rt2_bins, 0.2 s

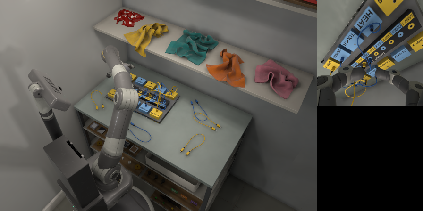R 533 364 163, 36 -16 -92, 56 83 7, 20, tips 0 -23 158, 30 125 157, 0 21 160, -30 124 157. Base. Camera -233 -691 1381, 46 48 -74, 73 -69 0

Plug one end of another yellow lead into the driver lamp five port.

0 98 139 139 141 147 180 222 128 128 128 128 128 128 128 128 128 128 128 128 128 128 128
